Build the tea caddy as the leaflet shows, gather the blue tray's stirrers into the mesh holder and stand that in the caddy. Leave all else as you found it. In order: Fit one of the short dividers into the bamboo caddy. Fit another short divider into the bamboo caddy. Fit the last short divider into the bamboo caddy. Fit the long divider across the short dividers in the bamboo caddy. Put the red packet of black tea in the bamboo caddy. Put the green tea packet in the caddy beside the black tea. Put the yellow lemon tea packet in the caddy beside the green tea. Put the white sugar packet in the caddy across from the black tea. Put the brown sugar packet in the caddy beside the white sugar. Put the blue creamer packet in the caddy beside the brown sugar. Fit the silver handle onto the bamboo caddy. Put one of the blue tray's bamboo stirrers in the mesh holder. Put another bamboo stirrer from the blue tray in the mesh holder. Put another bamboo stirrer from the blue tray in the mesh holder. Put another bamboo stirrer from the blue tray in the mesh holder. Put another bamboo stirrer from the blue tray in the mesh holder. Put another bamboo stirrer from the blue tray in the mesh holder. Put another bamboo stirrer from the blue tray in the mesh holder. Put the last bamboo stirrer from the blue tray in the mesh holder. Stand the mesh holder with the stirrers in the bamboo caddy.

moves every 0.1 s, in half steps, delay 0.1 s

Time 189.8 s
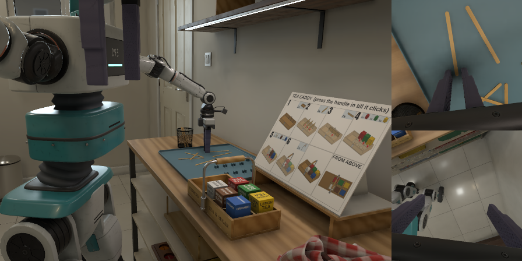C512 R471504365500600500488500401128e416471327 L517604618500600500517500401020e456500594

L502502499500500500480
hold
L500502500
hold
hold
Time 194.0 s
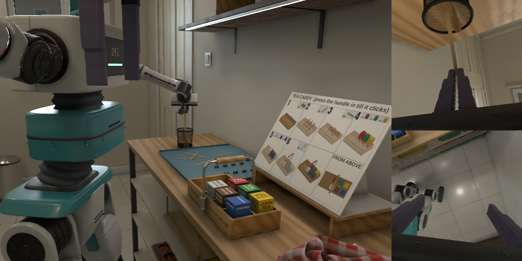C512 R471504365500600500488500401128e416471327 L489561657501549587400500501006e419497598

L498568487
L499544491
L500522493
hold
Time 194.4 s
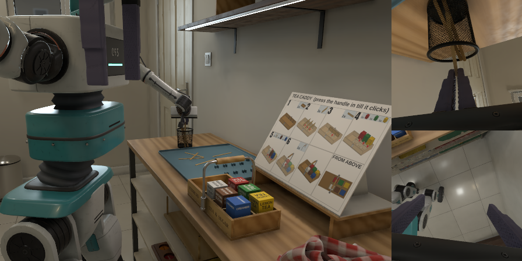C512 R471504365500600500488500401128e417471327 L489575654501550587400500501006e427496599

hold
hold
L500500500500500500514
hold
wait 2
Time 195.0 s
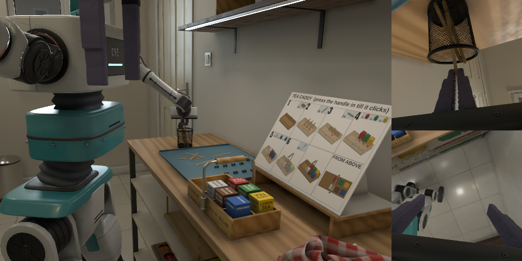C512 R471504365500600500488500401128e417471327 L489575654501550587400500501006e428496599

hold
hold
hold
L500484500500500500516
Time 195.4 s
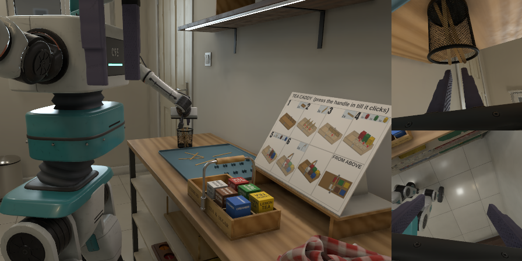C512 R471504365500600500488500401128e417471327 L489575654501550587400500501020e428496599

L502464499497500499500
L507444496486504500500
L516428495475508502500e441504494
L532422491471510503500e465510494
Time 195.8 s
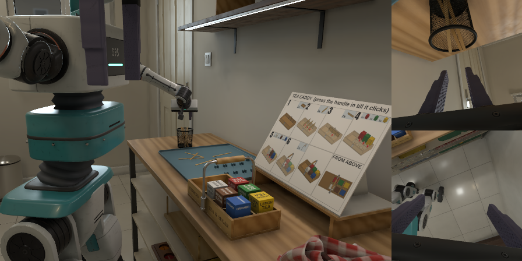C512 R471504365500600500488500401128e417471327 L490565653503557582400500503036e422496598

L548428482468510502500
L568450469468510502500
L579476457469510504500
L574504442469508504500
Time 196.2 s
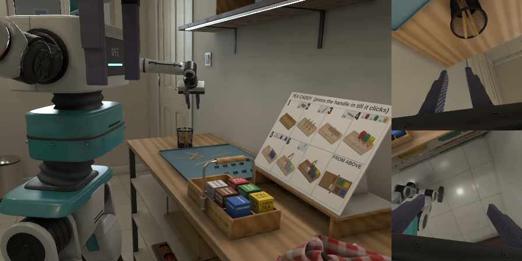C512 R471504365500600500488500401128e417471327 L502552648507575566401500511036e421497598

L558532428467508505500
L535554422467510505500
L513566422467510505500
L494574425468510507500
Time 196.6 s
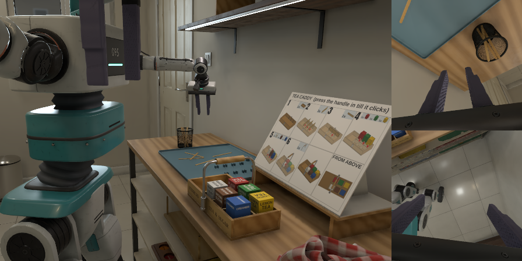C512 R472504365500600500488500401128e417471327 L513560632508589544402500518036e433495599

L484578429468510507500e492506498
L476580434468510507500e490508499
L474580443468510507500e497506499
L475582454469508508500
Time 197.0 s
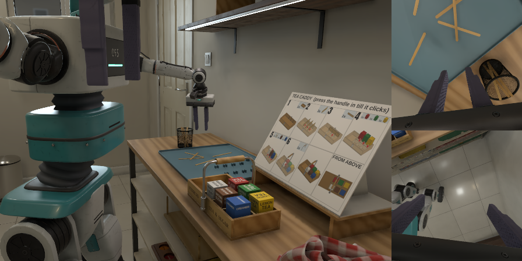C512 R471504365500600500488500401128e417471327 L509578617505598521403500525036e432496599

L478580467471508507500
L486562478477506505500
L493542490486504504500
L498520497492502503500
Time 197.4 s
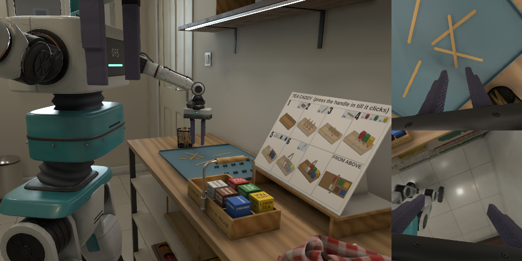C512 R471504365500600500488500401128e417471327 L505594610500600501405500531036e437496598

hold
hold
hold
L501516502502500499484
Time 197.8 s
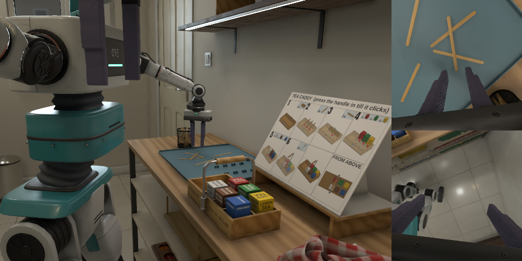C512 R471504365500600500488500401128e417471327 L505595610500600500405500531036e438496598

L501534502
L501540502
L501536502
L500524500
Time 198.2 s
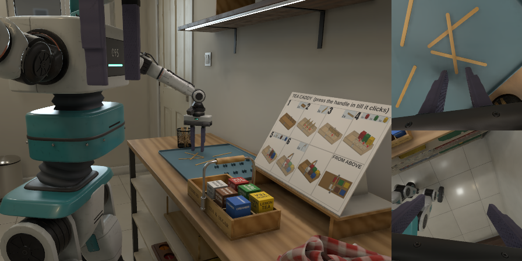C512 R471504365500600500488500401128e417471327 L505602610500600500405500531032e441496598

L500512500
L500504500
L500502500
hold
L500502500500500500480
hold
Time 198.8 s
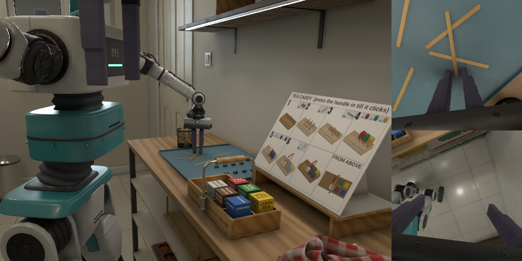C512 R471504365500600500488500401128e417471327 L505604610500600500405500531020e443497598

hold
hold
hold
hold
L500484500
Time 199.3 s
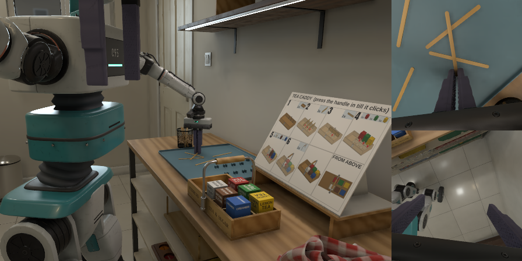C512 R471504365500600500488500401128e417471327 L505604610500600500405500531006e443497598

L500462500
L501440502506498498500
L501426504512496497500
L498414511520494494500
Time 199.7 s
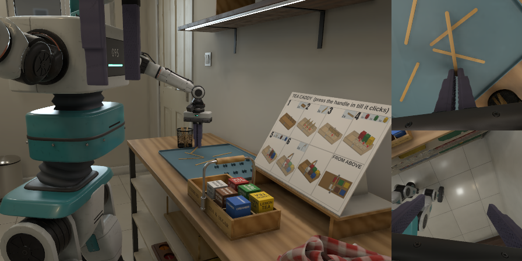C512 R471504365500600500488500401128e417471327 L505594611501600504405500530006e438496598

L493406519529492493500e447506499
L488404529535490491500e448510498
L485406539535488491500
L480410547534488494500
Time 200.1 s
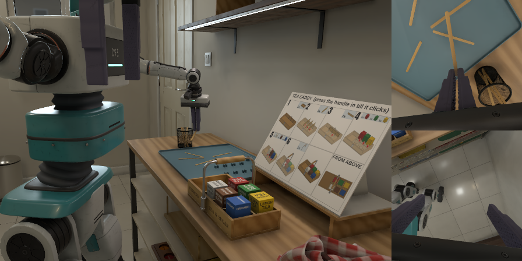C512 R471504365500600500488500401128e417471327 L503573616507596526403501524006e426497599

L478414553536490496500
L474418563537490495500
L471424569537490495500e475506495
L470432578536488496500
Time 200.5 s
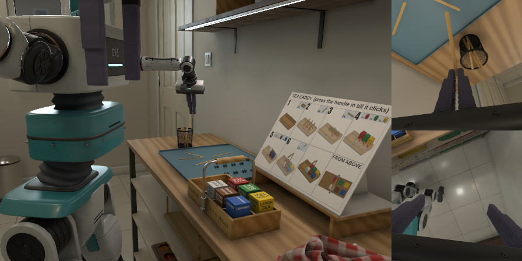C512 R471504365500600500488500401128e417471327 L498554628508585552401500516006e418496598

L471442584536488496500
L471458591537490497500
L472476595537490497500
Re500500500 L479514584537490497500e497496499
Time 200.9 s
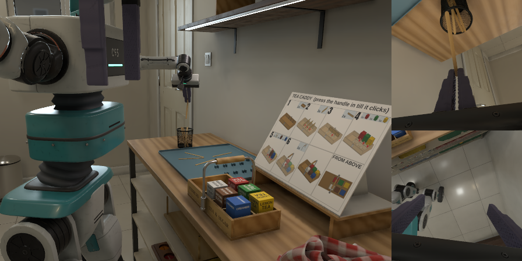C512 R471504365500600500488500401128e417471327 L492543648505568574400500507006e413496597

L486552562535492498500e516500502
L494580528523494499500e532502505
L499596496512498499500
L500600481
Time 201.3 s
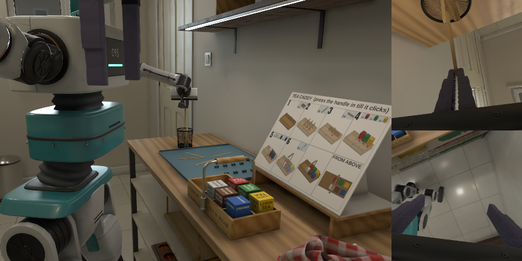C512 R471504365500600500488500401128e417471327 L489555658501550587400500501006e416496597

L498592479
L499570484
L501548490
L499524496
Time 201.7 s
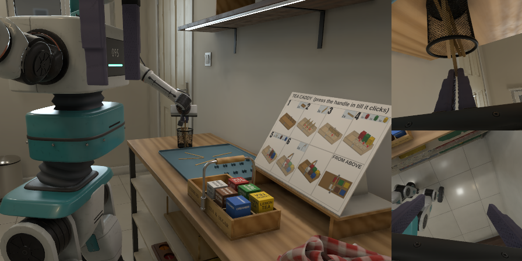C512 R471504365500600500488500401128e417471327 L489574655501549587400500502006e428496599

hold
hold
hold
L500500500500500500514
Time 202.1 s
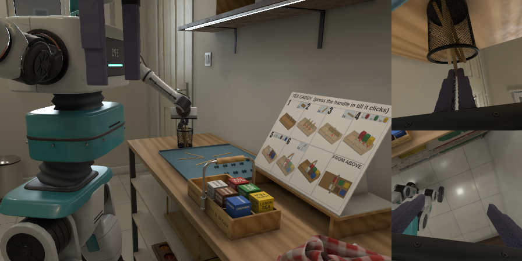C512 R471504365500600500488500401128e417471327 L489575654501550587400500502006e428496599

hold
hold
hold
hold
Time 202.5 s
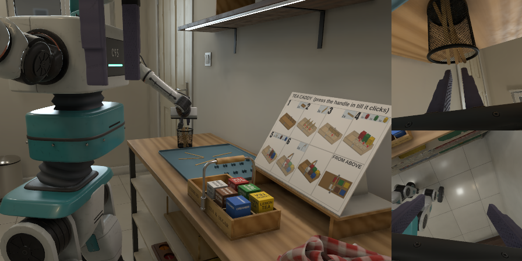C512 R471504365500600500488500401128e417471327 L489575654501550587400500502020e428496599

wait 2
L500482500500500500516
L503464498496496501500
L516452495486488500500
L531448492477480498500
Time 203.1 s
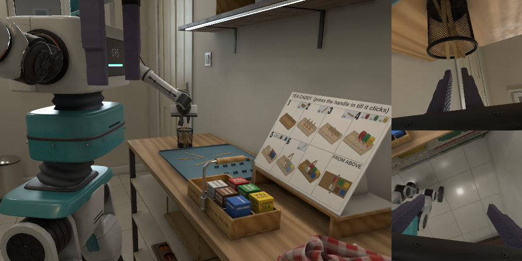C512 R471504365500600500488500401128e417471327 L489571654500551586400500501020e426495599

L548454485474476498500
L561466479472476497500
L567478470471476495500
L568488465472476494500
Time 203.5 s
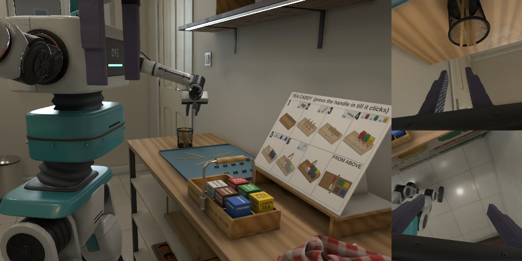C512 R471504365500600500488500401128e417471327 L499561651488567573401500484036e435496599

L565502453474478493500
L553516443475478490500
L529532438476476489500
L500544435476476489500
